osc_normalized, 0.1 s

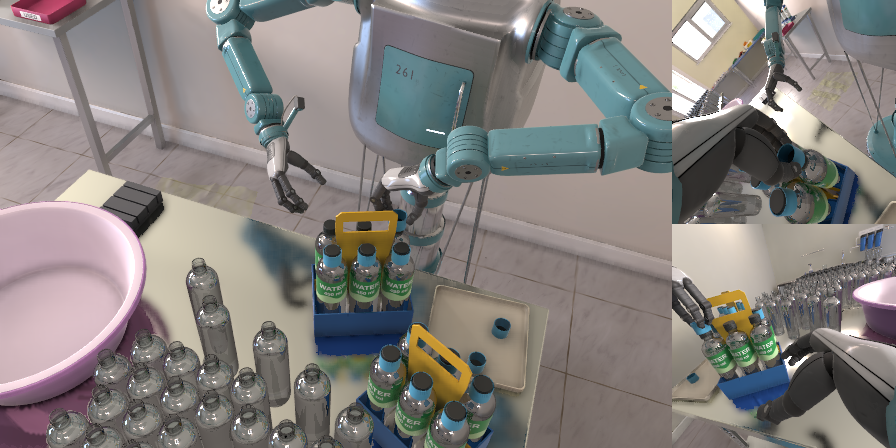R 346 -131 166, -9 81 -57, 99 11 0, 77, tips 15 1 124, 22 93 125, 4 92 125. L 381 91 246, -1 0 -100, -5 100 0, 27, tips 15 -26 124, 21 -68 125, 4 -68 125. Base. Camera 1123 385 1003, -61 -36 -71, -52 85 2

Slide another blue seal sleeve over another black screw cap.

[0.000, 0.000, 0.000, 0.000, 0.000, 0.000, -0.61, 0.000, 0.000, 0.000, 0.000, 0.000, 0.000, 0.000, 0.000, 0.000, 0.000, 0.000, -0.019, 0.000, 0.000, 0.000, 0.73, 0.000, 0.000, 0.000, 0.000, 0.000, 0.000, 0.000, 0.000, 0.000, 0.000, 0.000, 0.000]
